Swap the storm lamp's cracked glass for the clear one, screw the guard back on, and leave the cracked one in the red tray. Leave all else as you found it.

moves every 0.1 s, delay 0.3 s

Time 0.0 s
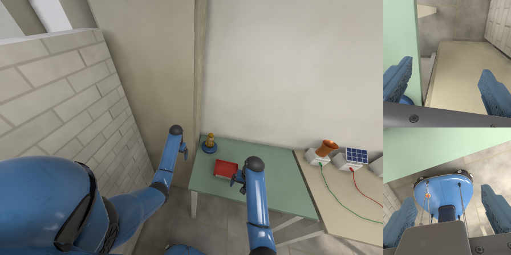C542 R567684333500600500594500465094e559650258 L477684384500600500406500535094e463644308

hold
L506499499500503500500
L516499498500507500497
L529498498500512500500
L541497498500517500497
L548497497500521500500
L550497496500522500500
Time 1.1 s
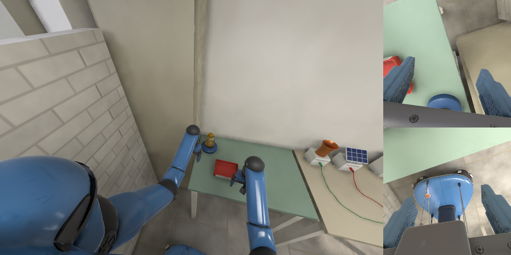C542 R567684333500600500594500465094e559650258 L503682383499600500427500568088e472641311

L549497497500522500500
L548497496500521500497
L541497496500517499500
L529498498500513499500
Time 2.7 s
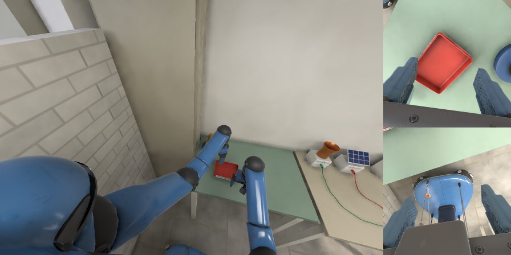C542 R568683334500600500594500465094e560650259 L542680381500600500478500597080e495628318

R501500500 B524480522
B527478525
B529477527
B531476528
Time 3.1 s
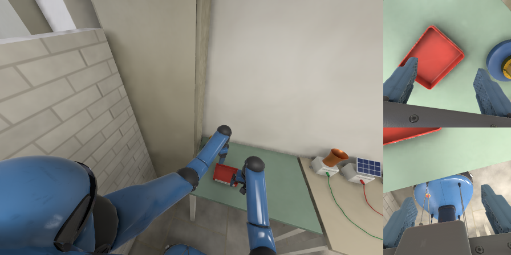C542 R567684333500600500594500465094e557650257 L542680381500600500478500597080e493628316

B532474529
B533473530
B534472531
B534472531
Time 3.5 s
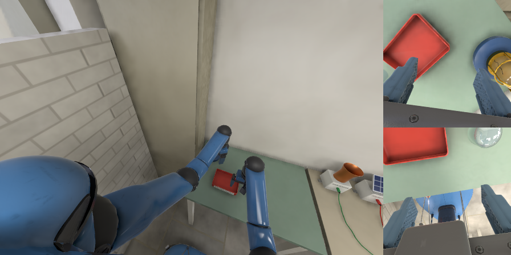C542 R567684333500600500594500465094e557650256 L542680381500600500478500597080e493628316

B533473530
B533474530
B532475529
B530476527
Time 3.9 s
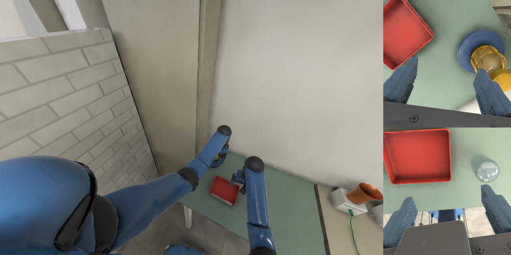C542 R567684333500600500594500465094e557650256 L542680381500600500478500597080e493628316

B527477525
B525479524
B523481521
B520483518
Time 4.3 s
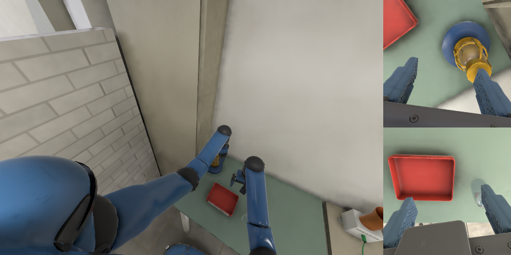C543 R567684333500600500594500465094e557650256 L542681380500600500478500597080e493627316

B517486515
B513489512
B509492509
B506495506
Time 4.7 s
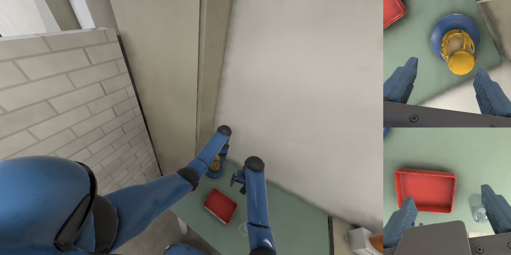C543 R567684333500600500594500465094e558650258 L542681381500600500478500597080e494627317

hold
hold
hold
hold
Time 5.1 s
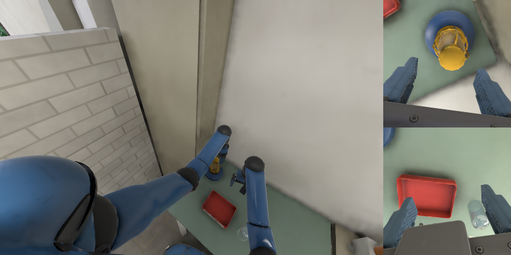C543 R567684333500600500594500465094e558650257 L542681380500600500478500597080e494627316

hold
hold
L499507502500500500494
L497513503500499500485
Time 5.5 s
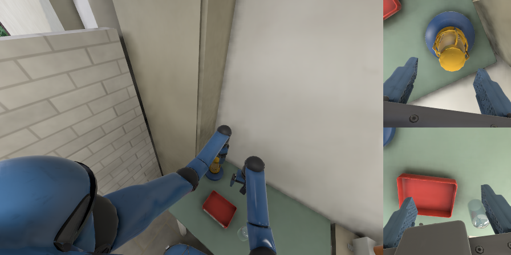C542 R567684333500600500594500465094e559650258 L542680381500600500478500597080e495628317

L495517503
L496519503500499500480
L498518501
L500514500
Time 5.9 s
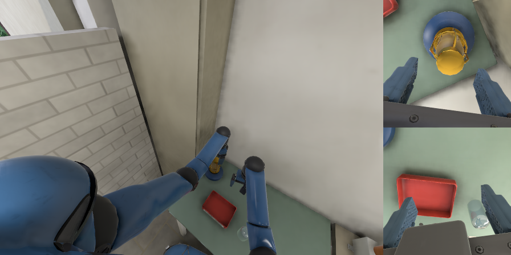C542 R567684333500600500594500465094e559650258 L541684382500600500477500597073e494627317

L500508500
hold
hold
L500499499500500500460
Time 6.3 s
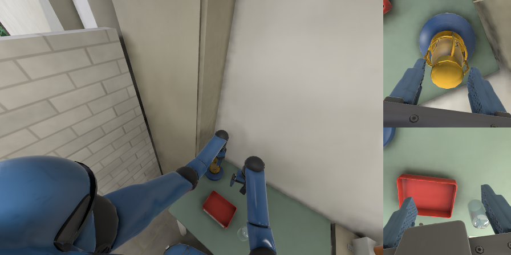C542 R567684333500600500594500465094e559650258 L541692382500600500476500597060e494627318

L500500499500500500460
L500500500500500500460
L500500500500500500460
L500499500500500500490
L500499500500500500490
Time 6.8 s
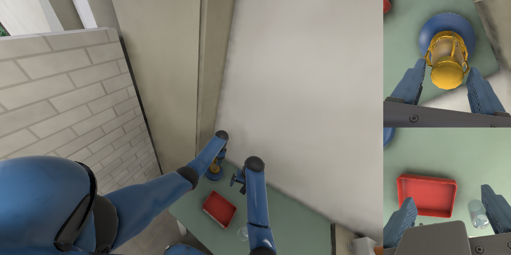C542 R567684333500600500594500465094e559650258 L541692382500600500476500597045e494627318

L500499500500500500490
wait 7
L500498500
hold
hold
L500500500500493500500
L500501500500482500500
L500501500500466500500
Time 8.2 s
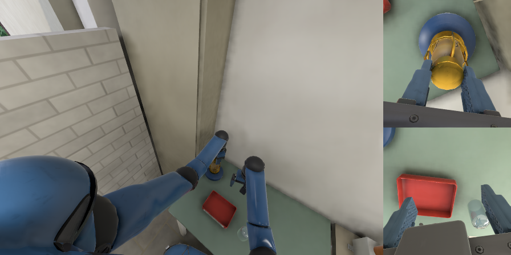C542 R567684333500600500594500465094e559650258 L541692382500600500476500597043e494627318

L500501500500452500500
L500501500500446500500
L500500499500445500500
L500500499500446500500
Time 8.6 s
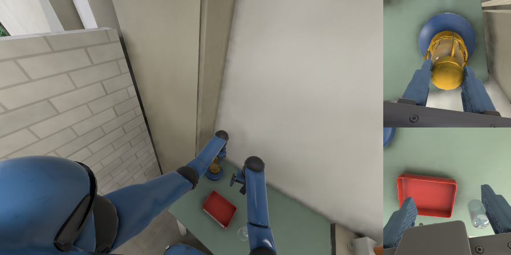C542 R567684333500600500594500465094e559650258 L541692382500600500443500582043e494627318

L500500499500447500500
L501500499500447500500
L501500499500446500500
L501500499500446500500
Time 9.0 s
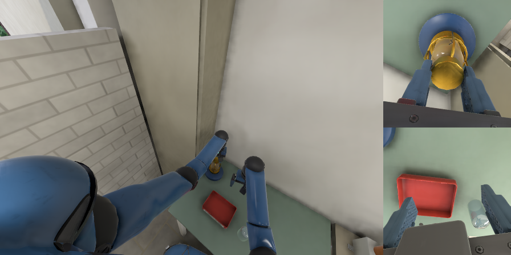C542 R567684333500600500594500465094e559650258 L541692382500600500401500514043e494627318

L501499499500446500500
L501499499500447500500
L501499499500447500500
L502499500500446500500
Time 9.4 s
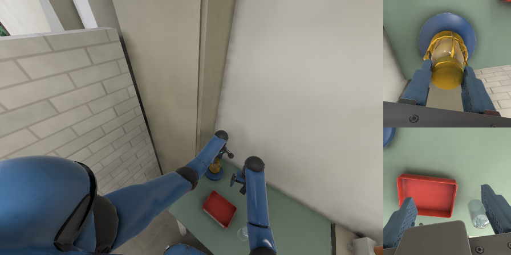C542 R567684333500600500594500465094e559650258 L540692382500600500429500430043e494627318

L502499500500446500500
L502499500500446500500
L502498500500448500500
L502498500500456500500
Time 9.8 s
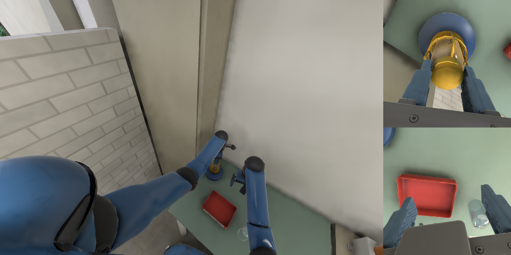C542 R567684333500600500594500465094e559650258 L540692382500600500492500400043e494628318

L502498500500466500513
L502498501500482499500
hold
hold
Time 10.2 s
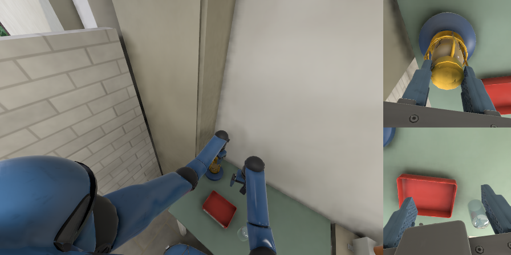C542 R567684333500600500594500465094e559650258 L540691382500600500559500420043e494627317

L501499500500501500500
hold
hold
L499500500
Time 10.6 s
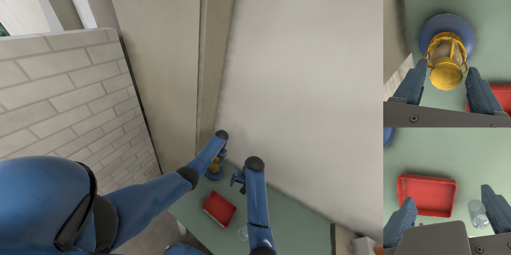C542 R567684333500600500594500465094e559650258 L541691382500600500567500426056e494627318

hold
hold
hold
hold
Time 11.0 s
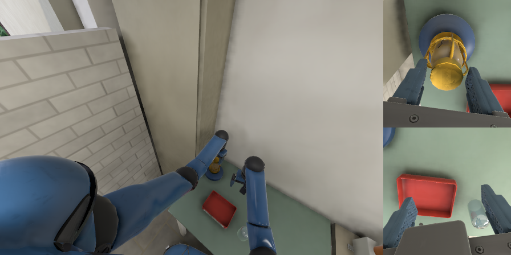C542 R567684333500600500594500465094e559650258 L541691382500600500567500426056e494627318

hold
L500500499
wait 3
L500500500500513500500
L500500500500528500500
L500500500500540500500
L500499500500548500500
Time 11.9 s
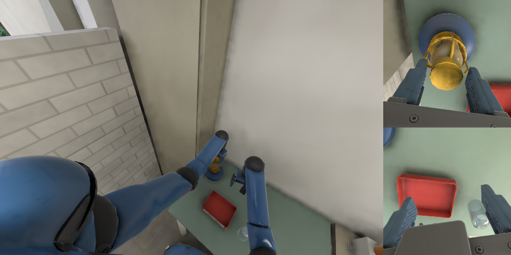C542 R567684333500600500594500465094e559650258 L541691382500600500567500425056e494627318

L499499499500552500500
L499500499500552500500
L500500500500552500500
L500499500500552500500
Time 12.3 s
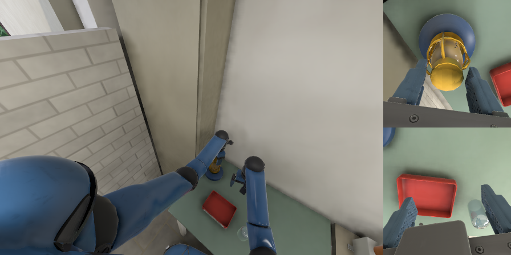C542 R567684333500600500594500465094e559650258 L541691382500600500516500401056e494627318

L500499500500552500500
L500500500500552500500
L500500500500552500500
L500500499500552500500
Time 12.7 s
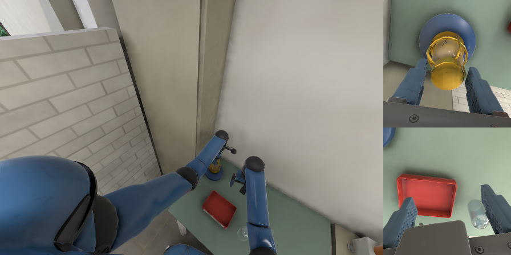C542 R567684333500600500594500465094e559650258 L540691382500600500433500426056e493628318

L500500499500552500500
L500499500500552500500
L500499500500552500500
L500500500500553500500
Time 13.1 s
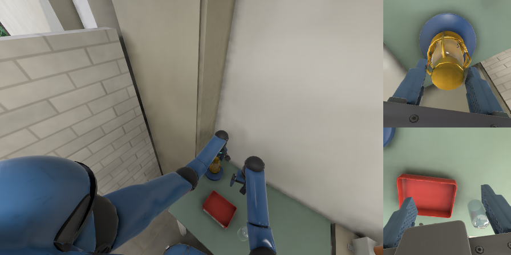C542 R567684333500600500594500465094e559650258 L541691382500600500401500486056e493628317

L500500500500553500500
L499499500500552500500
L499499500500552501500
L500500499500551501500
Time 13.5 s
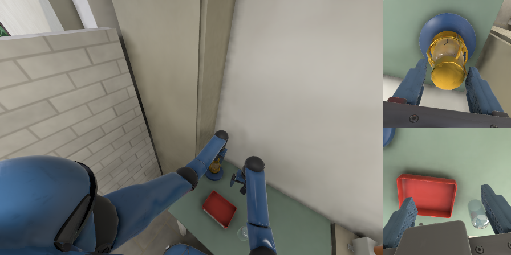C542 R567684333500600500594500465094e559650258 L541691382500600500421500561056e493627318

L500500499500543500500
L500500500500533500460
L500500500500520500460
L500499500500508500460
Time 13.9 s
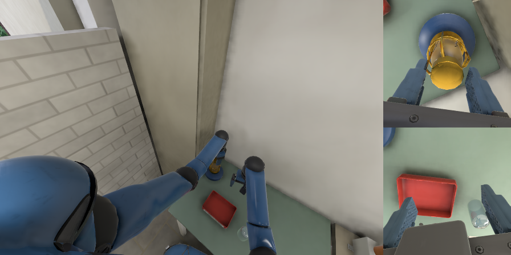C542 R567684333500600500594500465094e559650258 L541691382500600500496500600056e494627318

L500500499500501500500
L500500500500496500460
L500500500500485500490
L500500500500473500490
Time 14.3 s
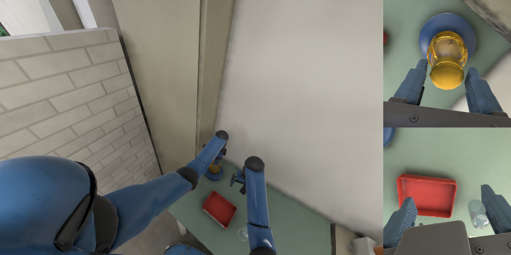C542 R567684333500600500594500465094e559650258 L540691382500600500521500598043e494627318

L500500500500460500490
L500500500500451500500
L500500499500449500500
L500500499500448500500
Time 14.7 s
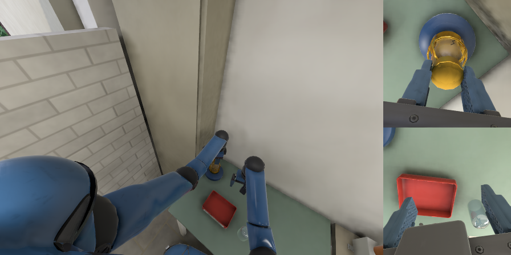C542 R567684333500600500594500465094e559650258 L541691382500600500499500600043e494627318

L500500499500447500500
L500500499500447500500
L500500499500448500500
L500500499500448500500
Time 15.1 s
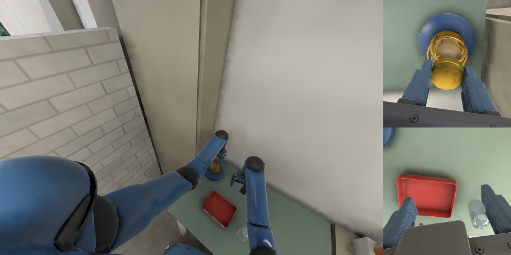C542 R567684333500600500594500465094e559650258 L541691382500600499423500564043e494627318

L500500499500447500500
L500500499500447500500
L501500499500448500500
L501500499500448500500
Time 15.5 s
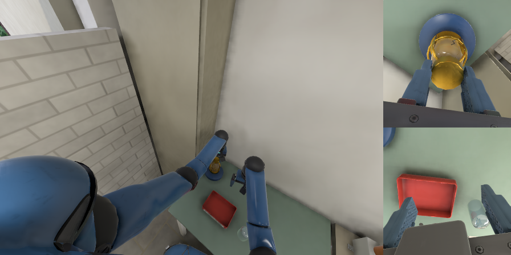C542 R567684333500600500594500465094e559650258 L540691382500600500400500500043e494627318

L501500499500447500500
L501500499500447500500
L501500499500448500500
L501500499500448500500
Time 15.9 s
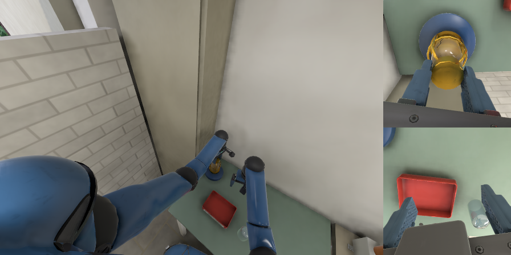C542 R567684333500600500594500465094e559650258 L540691382500600500438500421043e494628318

L501500500500447500500
L501500500500449500500
L501500500500456500500
L501500500500466500514
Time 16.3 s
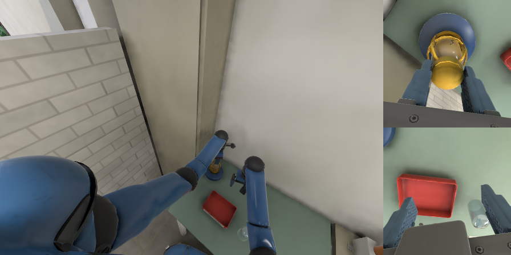C542 R567684333500600500594500465094e559650258 L540691382500600500503500400043e493628317

L501500500500482500500
L501500500500496500500
hold
hold
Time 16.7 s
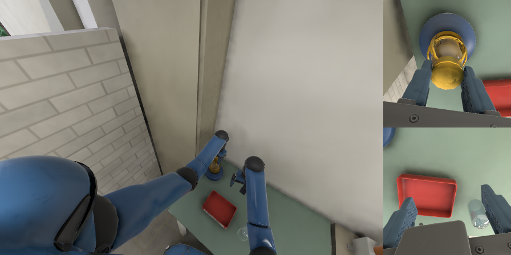C542 R567684333500600500594500465094e559650258 L540691382500600500564500423043e494628318

hold
hold
hold
hold
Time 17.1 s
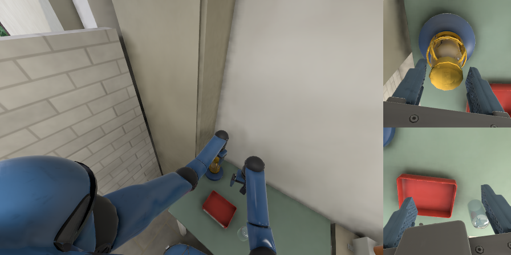C542 R567684333500600500594500465094e559650258 L540691382500600500567500426057e493628317

hold
L500499500500514500500
L500499500500528500500
L500500500500539500500
L500500500500548500500
L500500499500552500500
